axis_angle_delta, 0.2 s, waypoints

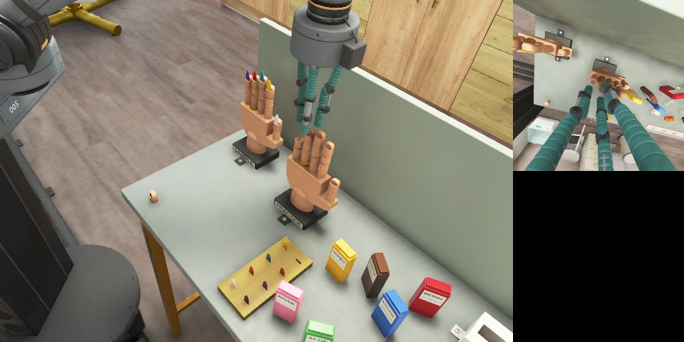R 675 53 241, -1 1 -100, 96 29 0, 25. Base. Camera 625 -529 682, -5 70 -71, 99 11 4

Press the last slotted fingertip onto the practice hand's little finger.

position: -1.9 -0.2 1.6; rotation: -0.02 -0.04 -1.00 0.5; gripper: 3.0
base: 0.0 0.0 0.0
